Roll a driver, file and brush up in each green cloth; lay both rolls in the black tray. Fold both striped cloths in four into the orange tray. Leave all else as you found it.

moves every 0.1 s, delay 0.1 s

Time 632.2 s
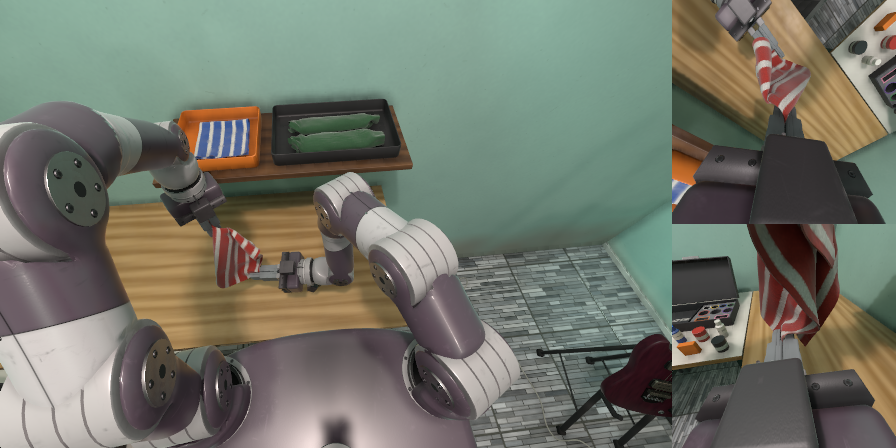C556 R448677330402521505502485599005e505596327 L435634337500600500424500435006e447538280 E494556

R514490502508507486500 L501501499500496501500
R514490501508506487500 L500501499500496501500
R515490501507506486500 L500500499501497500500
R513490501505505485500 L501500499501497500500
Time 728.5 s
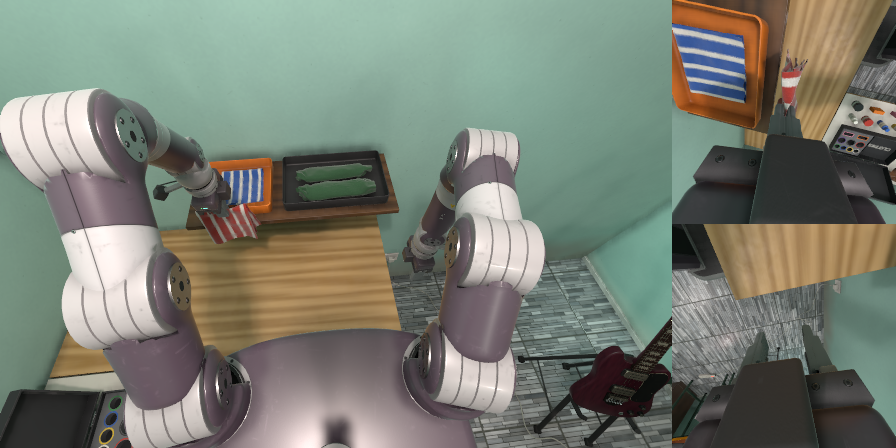C556 R559707347501600503489497599050e557580334 L428655364499599517511517402003e439549307 E494556

L499507515498500500500
L499507516498500500500
L499505517
L498504517
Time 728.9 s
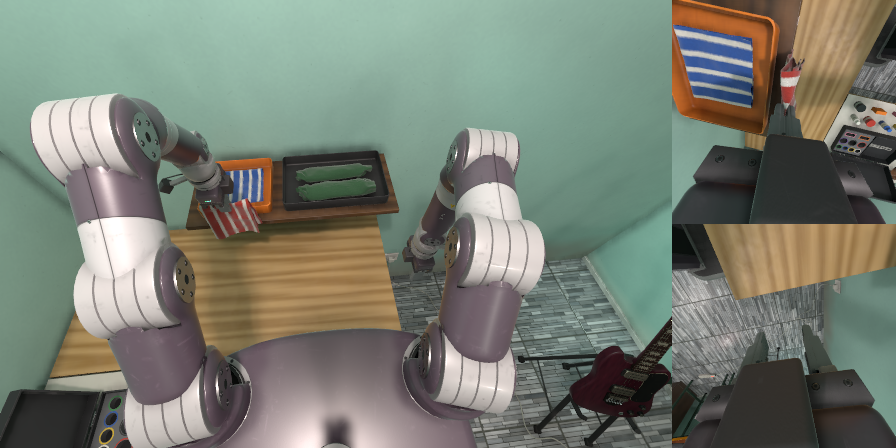C556 R559707347501600503489497599050e557580333 L427658371499599514511514401003e439555313 E494556

L498504517
L498504519
L498503520502500500500
L498503521503500500500
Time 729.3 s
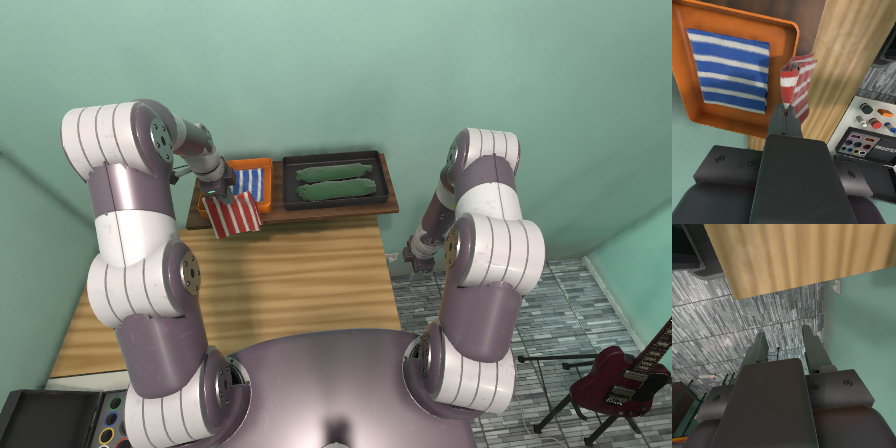C556 R559707347501600503489497599050e557580334 L426660380499599514511514402003e438561318 E494556

L498502521503500501500
L498502521503500501500
L498503520503500500500
L498504518503500500500
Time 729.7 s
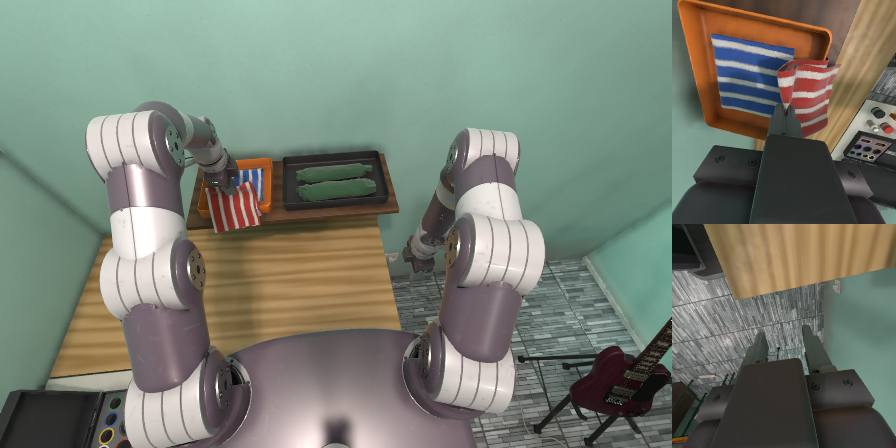C556 R559707347501600503489497599050e557580333 L425662389498599517511517402003e438567323 E494556

L497503518503501500500
L498503517503501500500
L499502510
hold
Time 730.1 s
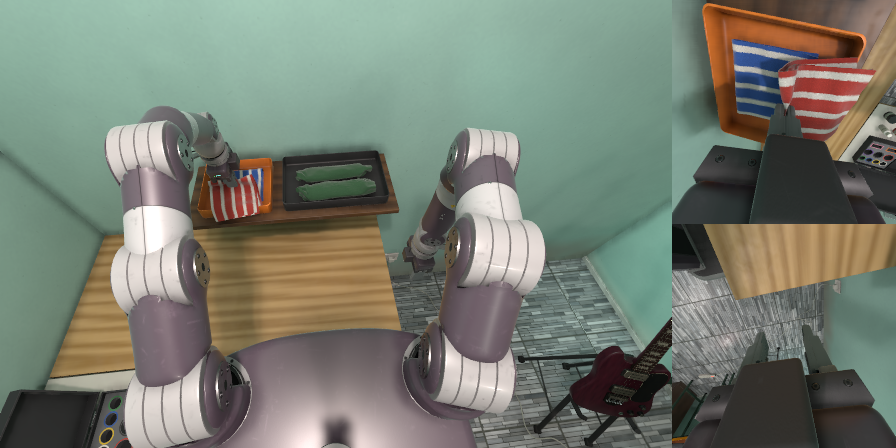C556 R559707347501600503489497599050e557580333 L425663397499598520510520403003e437573326 E494556

hold
hold
hold
hold
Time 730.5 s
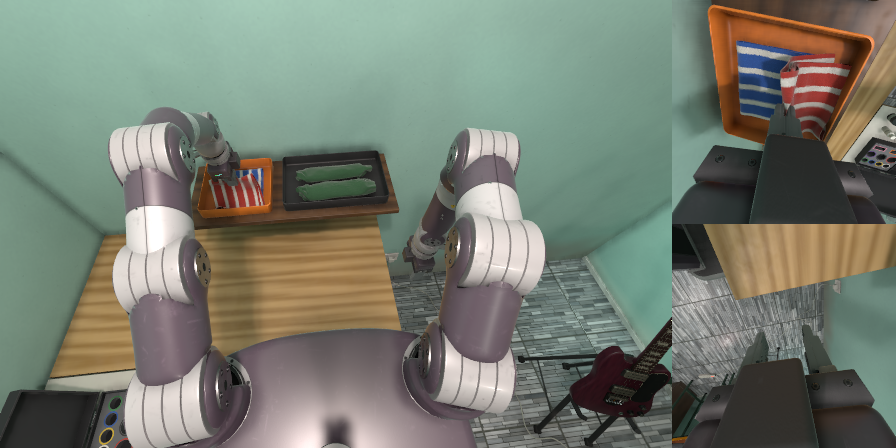C556 R559707347501600503489497599050e557580334 L424663398499598521510521403003e437573326 E494556

L499501505501500501500
L498504511502500501500
L498505513503500500500
L498505513503500500500
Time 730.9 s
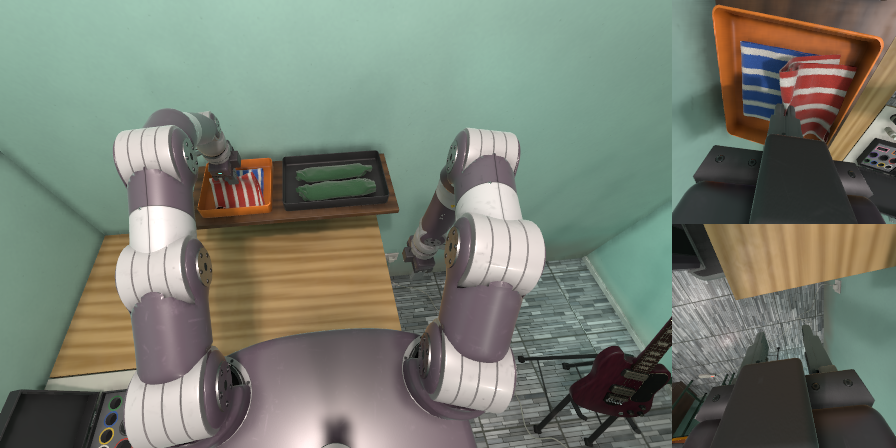C556 R559707347501600503489497599050e557580333 L424665401498598522510522403003e437577328 E494556

L498505511503500500500
L498505510503500500500
L498505510503500501500
L499506510503500501500
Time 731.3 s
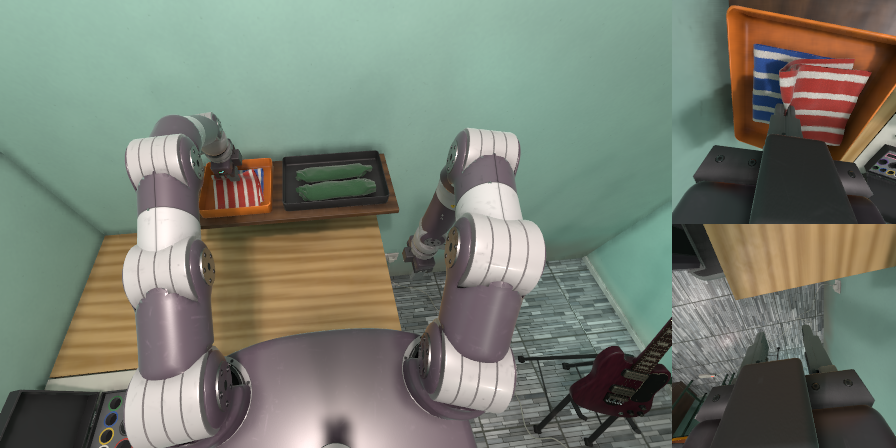C556 R559707347501600503489497599050e557580333 L423668407498597526510526404003e437583330 E494556

L499505509
L499503507502500500500
L499503505502500500500
L500503504502500500500
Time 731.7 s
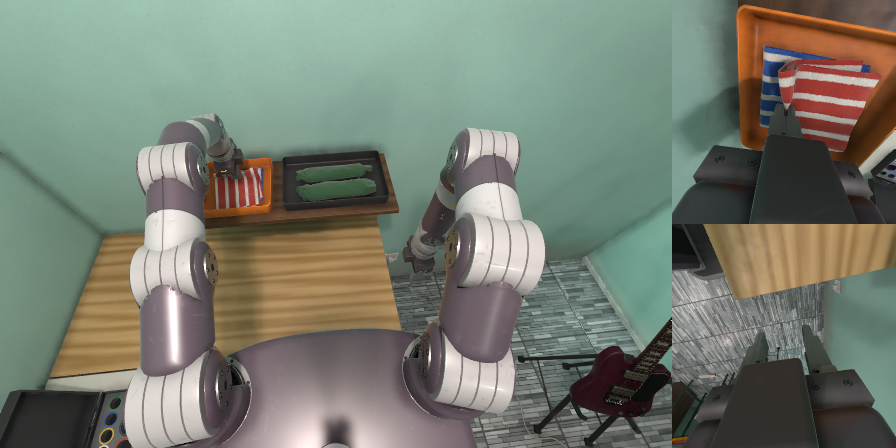C556 R559707347501600503489497599050e557580333 L423670411497596528510528405003e436587332 E494556

L500502502
hold
hold
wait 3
L500498498
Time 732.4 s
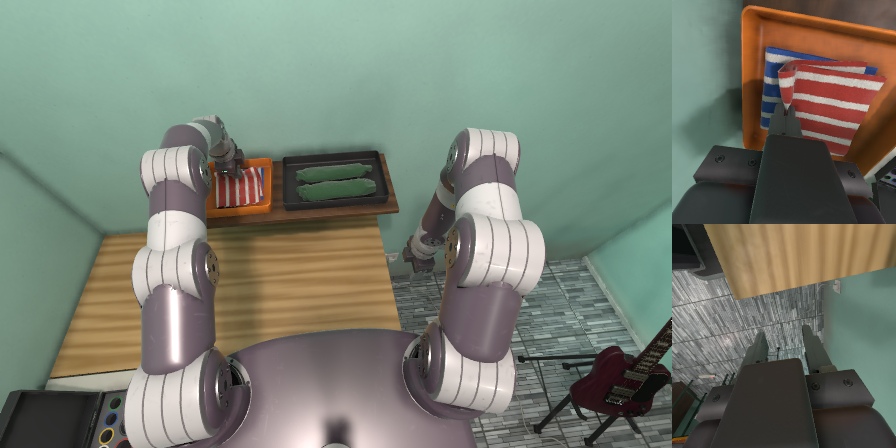C556 R559707347501600503489497599050e557580333 L423671412497596529510529405003e436588332 E494556

hold
hold
hold
L500499500500500500510
L500499501500500500515
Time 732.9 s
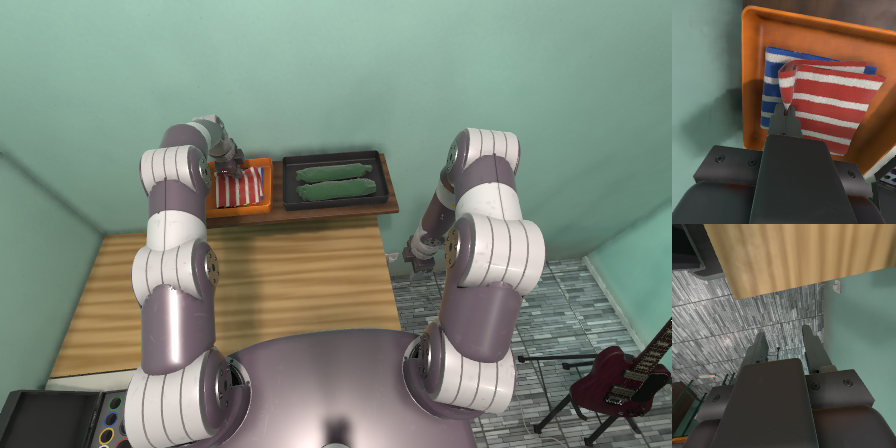C556 R559707347501600503489497599050e557580333 L423671412497596529510529405005e436589332 E494556

L500499502
L499499502
L499499502
L499499503
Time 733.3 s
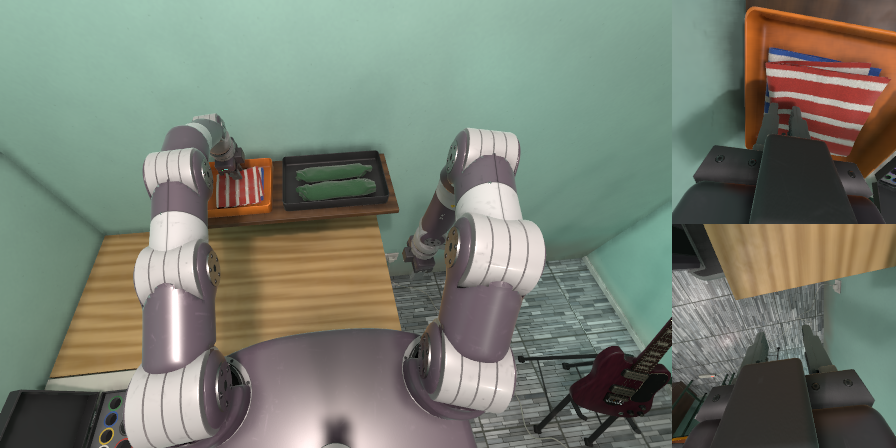C556 R559707347501600503489497599050e557580333 L422671413497596529510529405018e436591333 E494556

L500499504501500500500
L500498504
L499497505501500500500
L499497505502500500500
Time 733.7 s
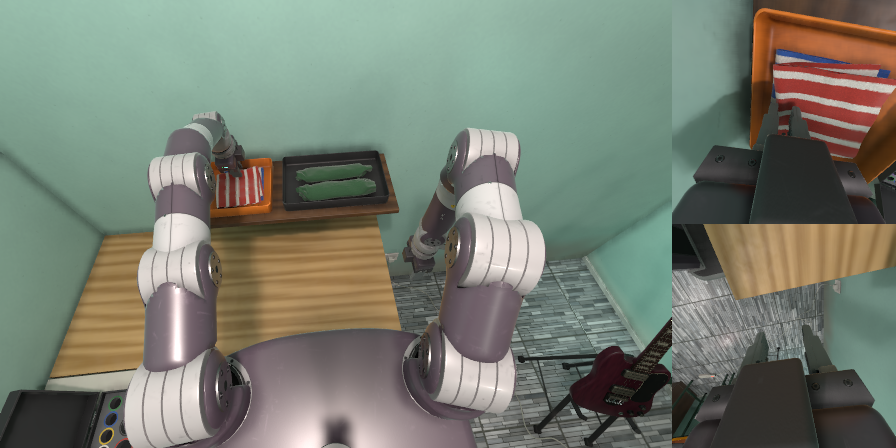C556 R559707347501600503489497599050e557580333 L422670416497595530510530405018e436595334 E494556

L499491504
L500484501502500500506
L500481497503500501500
L501480492503500501512
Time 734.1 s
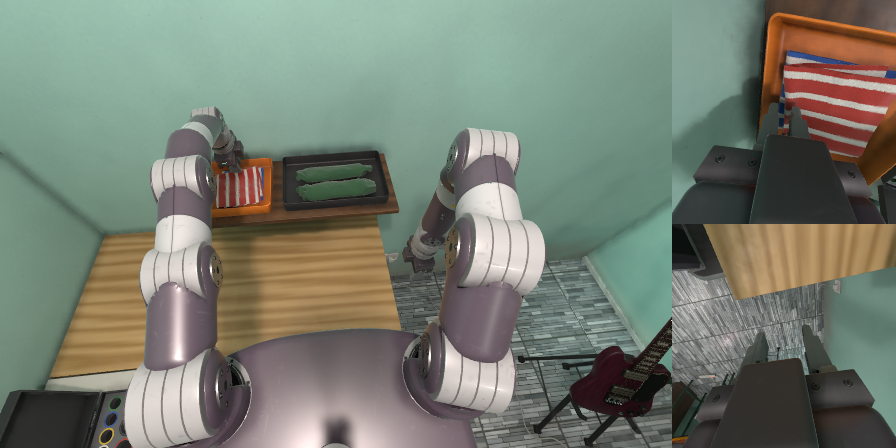C556 R559707347501600503489497599050e557580333 L422666418497595533510533406024e436591332 E494556

L501480490502500500500
L501480489501500500510
L499481482
L498481474498500500510
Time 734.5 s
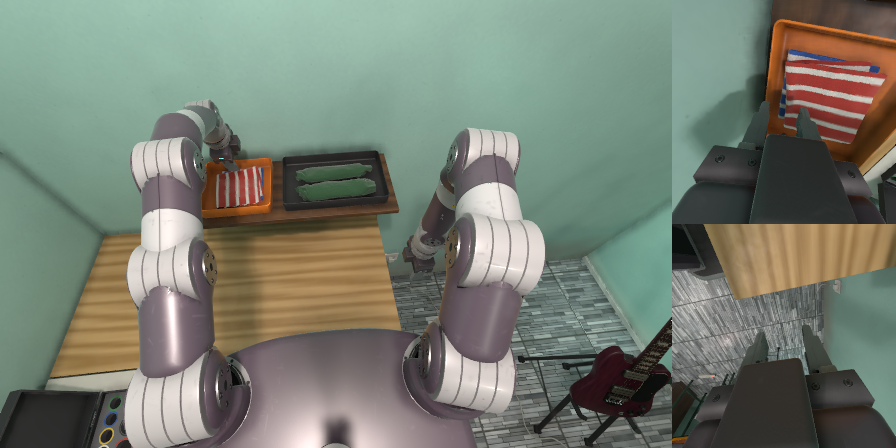C556 R559707347501600503489497599050e557580333 L422658414496593536510536407040e437577328 E494556

L497481470496500499500
L497481471496500499500
L498488482
L500496493
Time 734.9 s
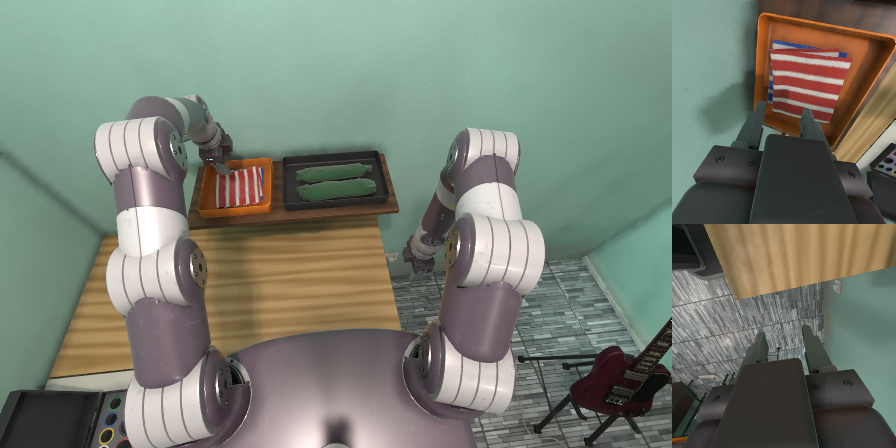C556 R559707347501600503489497599050e557580334 L421650403497595532510532406050e436566322 E494556

L500500499499500500500
hold
L500499495499500500506
L501497478498500500500
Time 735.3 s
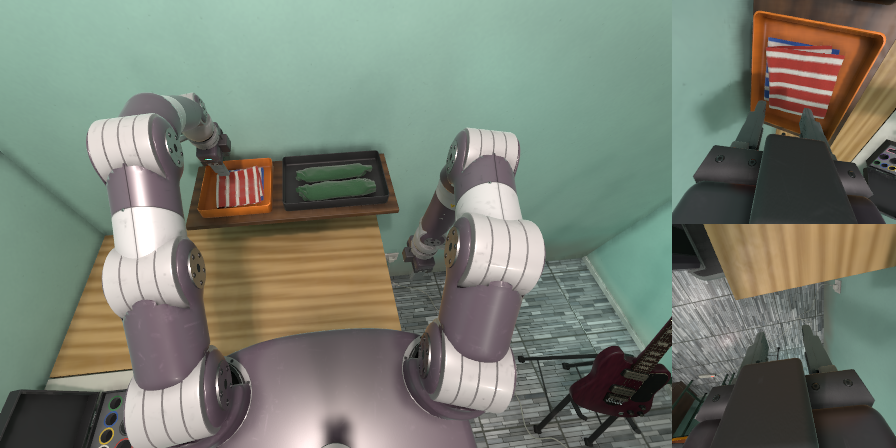C556 R559707347501600503489497599050e557580333 L421650402497595531510531405051e437566321 E494556

L503496461496500500507
L503496453495500500500
L503497452495500499507
L503497453495500499500
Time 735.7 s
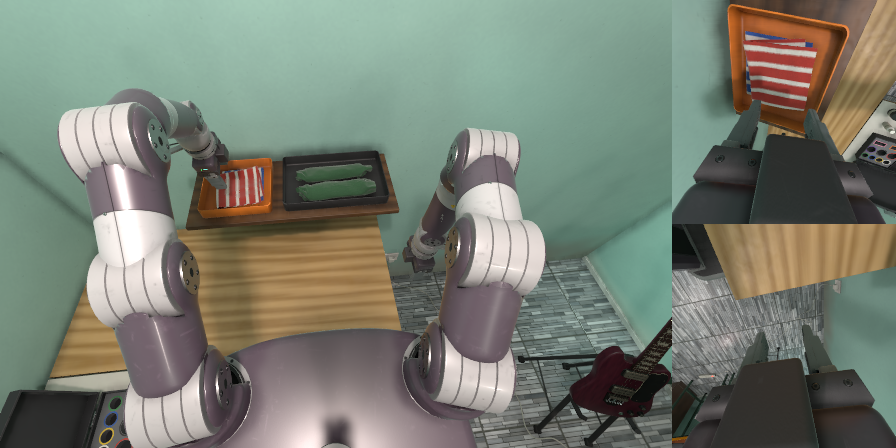C556 R559707347501600503489497599050e557580334 L422649386497597526510526404071e437555313 E494556

L503498454494500500512
L502502455
L501506457498500499512
L500508458e498487484
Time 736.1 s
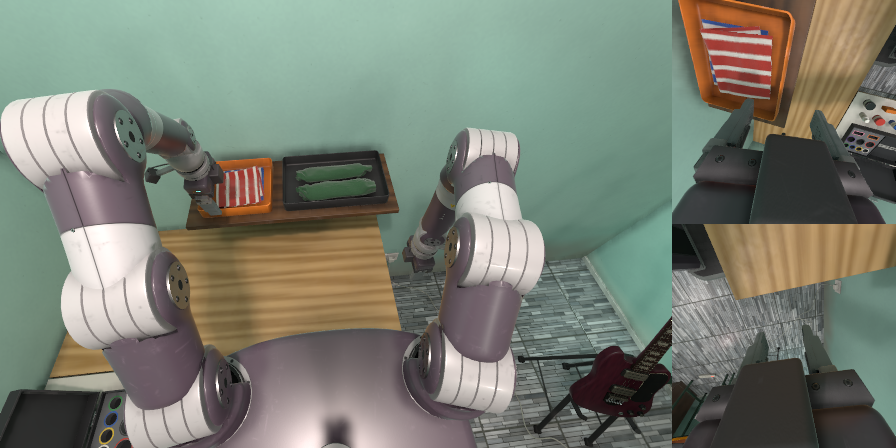C556 R559707347501600503489497599050e557580334 L423649367497598521511521403094e438547303 E494556

L500508462e499489487
L500505476e499494493
Le500499498
hold
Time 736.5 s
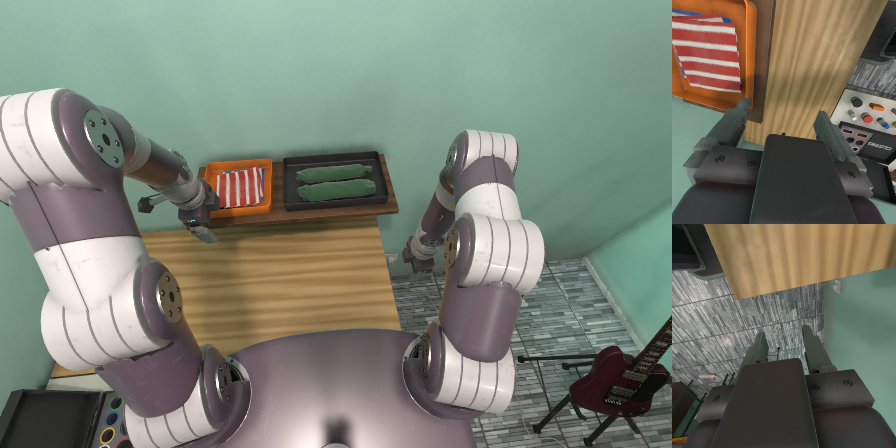C556 R559708347501600503489497599050e557581334 L423653355498598520511521403094e438544299 E494556

hold
hold
L500499498
hold
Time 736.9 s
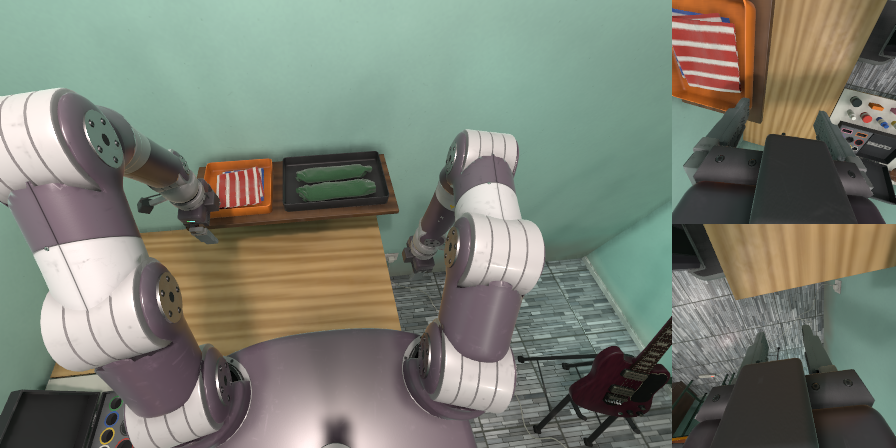C556 R559708347501600503489497599050e557581334 L423653354498598520511520403094e438544299 E494556

L500499498
hold
hold
hold
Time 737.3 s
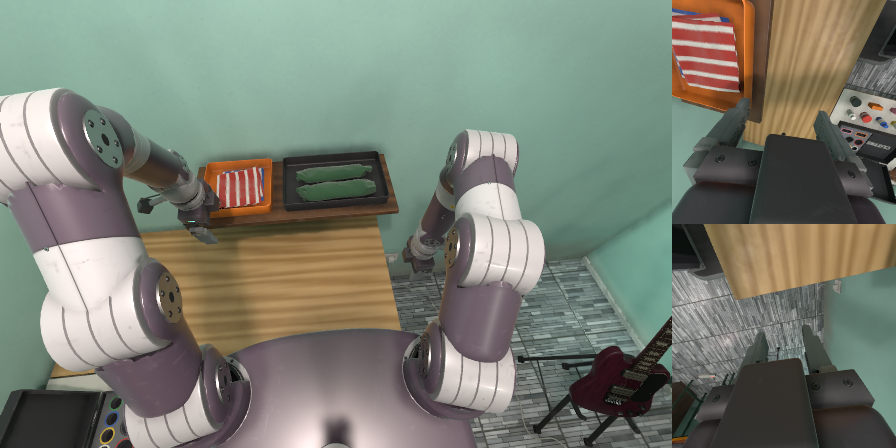C556 R559708347501600503489497599050e557581334 L423653354498598520511520403094e438544299 E494556

hold
hold
hold
hold
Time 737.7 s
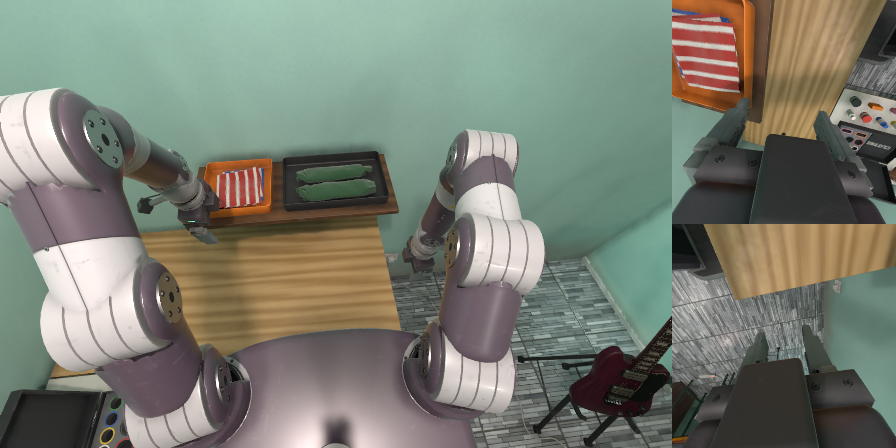C556 R559708347501600503489497599050e557581334 L423653354498598520511520403094e438544299 E494556

hold
hold
hold
hold
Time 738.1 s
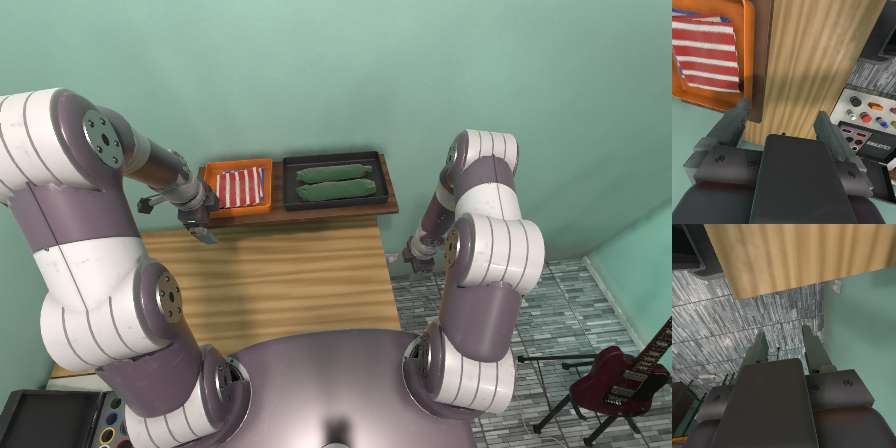C556 R559708347501600503489497599050e557581334 L423653354498598520511520403094e438544299 E494556

done
